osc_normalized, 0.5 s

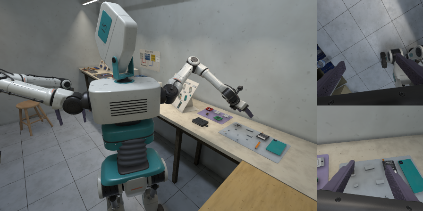R 0 -803 969, 4 -77 -63, -100 -5 0, 78. L 288 326 915, 0 0 -100, 0 -100 0, 128. Base. Camera -701 75 1446, 86 -29 -42, -31 -95 2

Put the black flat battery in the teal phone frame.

[-0.467, -0.476, -0.298, -0.083, -0.007, 0.270, -0.22, 0.000, 0.000, 0.000, 0.000, 0.000, 0.000, -1.00, 0.000, 0.000, 0.000]
